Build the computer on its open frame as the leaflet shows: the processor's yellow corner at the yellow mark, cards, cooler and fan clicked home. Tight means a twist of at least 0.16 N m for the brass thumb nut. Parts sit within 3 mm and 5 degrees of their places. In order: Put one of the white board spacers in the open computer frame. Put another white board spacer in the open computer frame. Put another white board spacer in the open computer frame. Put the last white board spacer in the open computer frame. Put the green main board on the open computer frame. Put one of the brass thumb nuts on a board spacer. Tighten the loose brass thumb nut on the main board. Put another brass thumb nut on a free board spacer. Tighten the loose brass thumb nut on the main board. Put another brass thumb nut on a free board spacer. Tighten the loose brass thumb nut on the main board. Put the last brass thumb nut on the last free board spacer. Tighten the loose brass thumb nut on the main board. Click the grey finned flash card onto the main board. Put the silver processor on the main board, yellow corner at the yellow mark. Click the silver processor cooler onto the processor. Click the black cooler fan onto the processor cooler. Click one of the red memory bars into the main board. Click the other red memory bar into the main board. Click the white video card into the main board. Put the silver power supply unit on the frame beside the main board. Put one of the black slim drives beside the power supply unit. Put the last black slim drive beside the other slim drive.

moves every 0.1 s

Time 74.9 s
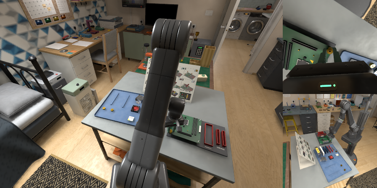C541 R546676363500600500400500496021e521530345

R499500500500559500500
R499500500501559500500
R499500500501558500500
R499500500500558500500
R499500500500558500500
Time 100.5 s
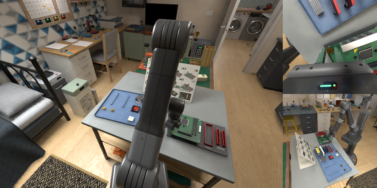C541 R546677363500600500557499582029e521530345

R499499499500445500500
R499500499500445500500
R500500500500445500500
R500499500500444500500
R499499499500444499500
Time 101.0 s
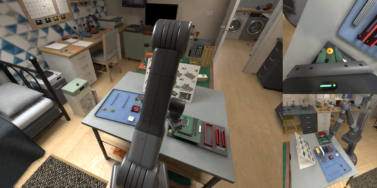C541 R546677363500600501457499590029e521530345

R499499499500445499500
R499500499500445500500
R500500499500445500500
R500500499500445500500
R500499500500445499500
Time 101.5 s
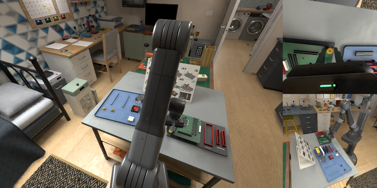C541 R545677363500600501400500509029e521530345

R500499500500445499500
R499499499500444500500
R499500499500444500500
R500500499500457500500
R500499499500480500500
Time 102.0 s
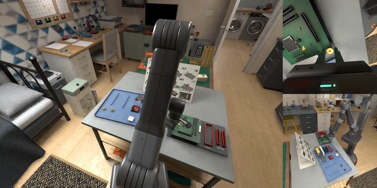C541 R546677363500600500437500422029e521530345

hold
R499499500500500499500
hold
R499500499500500500500
hold
